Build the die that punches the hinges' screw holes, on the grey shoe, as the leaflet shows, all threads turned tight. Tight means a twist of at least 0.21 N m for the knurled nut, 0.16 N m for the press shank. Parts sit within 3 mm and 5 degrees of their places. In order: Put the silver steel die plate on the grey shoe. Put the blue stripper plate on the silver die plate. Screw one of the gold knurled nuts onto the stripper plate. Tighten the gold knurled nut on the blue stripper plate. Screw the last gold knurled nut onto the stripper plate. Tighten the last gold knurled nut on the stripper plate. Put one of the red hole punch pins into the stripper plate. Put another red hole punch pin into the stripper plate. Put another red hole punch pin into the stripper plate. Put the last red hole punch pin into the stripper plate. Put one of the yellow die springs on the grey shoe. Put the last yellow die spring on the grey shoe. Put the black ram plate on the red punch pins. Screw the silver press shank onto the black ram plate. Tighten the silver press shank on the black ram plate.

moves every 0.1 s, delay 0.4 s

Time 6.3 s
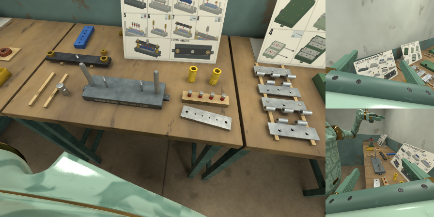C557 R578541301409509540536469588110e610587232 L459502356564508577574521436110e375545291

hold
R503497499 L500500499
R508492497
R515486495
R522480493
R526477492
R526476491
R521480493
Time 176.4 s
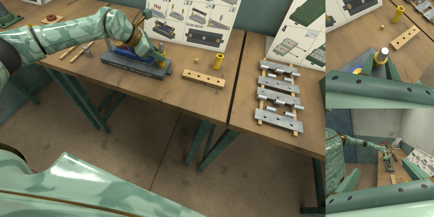C557 R594526295409509540536469588110e620574231 L500602379568570522531500405030e407556321

hold
hold
hold
hold
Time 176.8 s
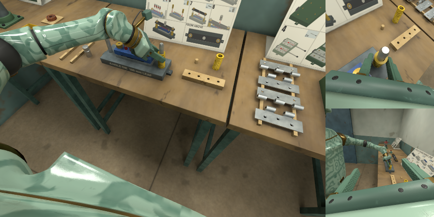C557 R594526295409509540536469588110e620574232 L500602379567570522531500405043e407556321

L500490499
L500480499
L500473500
L502470500
L510470500500499499500
L520475501500498499500
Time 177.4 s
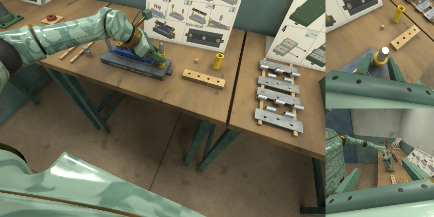C557 R594526295409509540536469588110e620574231 L500600379567570522531500405043e407554321

L534486503500498499500
L545495503501497499500
L550499504501496498500e538500514
L551499504501496498512
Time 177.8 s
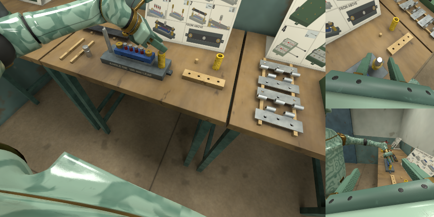C557 R594526295409509540536469588110e620574232 L503588379568570522532500405043e408551323

L550501504501496498500
L550504504502495498500
L548511504502495498500
L546517504501496498500
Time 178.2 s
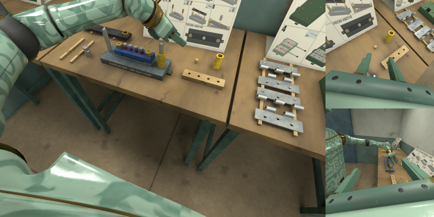C557 R594526295409509540536469588110e620574232 L524585381568568526536499407044e426550330

L542523503501496498500
L536526503502496498500
L526522502502497498500
L516515501
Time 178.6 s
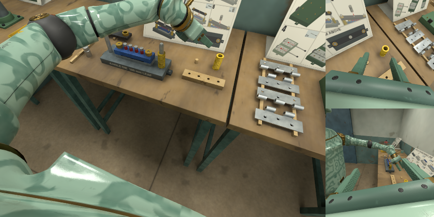C557 R594526295409509540536469588110e620574232 L545589383568566531542499409055e446553331

L507509500
hold
hold
hold
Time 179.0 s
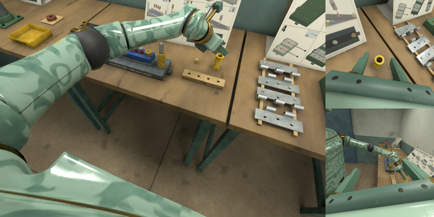C557 R594526295409509540536469588110e620574232 L560598384568564535546500411055e460558328

L499506500
L499513500
L500516500
L500515500
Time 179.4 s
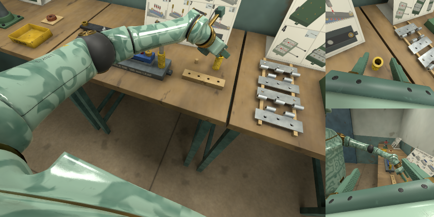C557 R594526295409509540536469588110e620574232 L561600384568564535546500411055e461559328

L500513500500499499500
L499512500
L499507499500500500500
hold
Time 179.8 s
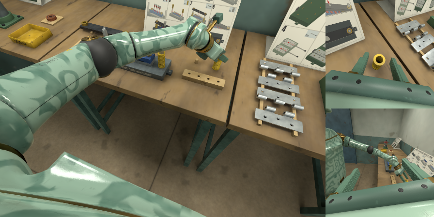C557 R594526295409509540536469588110e620574231 L561606384568564535546500411055e462562327

hold
L500499500500500500470
hold
hold
